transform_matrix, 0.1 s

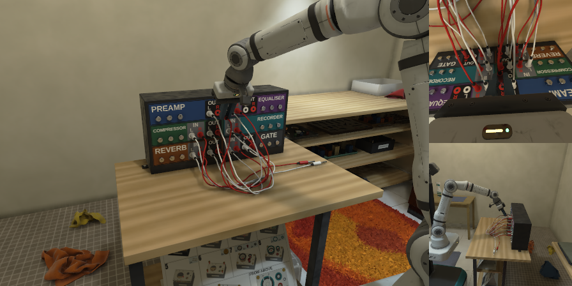R 649 212 199, 54 5 -84, -7 100 1, 11. Base. Camera -156 487 422, 90 -27 -35, -29 -96 -1
matrix: -0.841 -0.072 0.536 0.649 -0.057 0.997 0.045 0.212 -0.538 0.008 -0.843 0.199; gripper: 0.011
base: 0.000 0.000 0.000

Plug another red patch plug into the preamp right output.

matrix: -0.838 -0.064 0.542 0.655 -0.052 0.998 0.038 0.214 -0.543 0.004 -0.840 0.199; gripper: 0.000
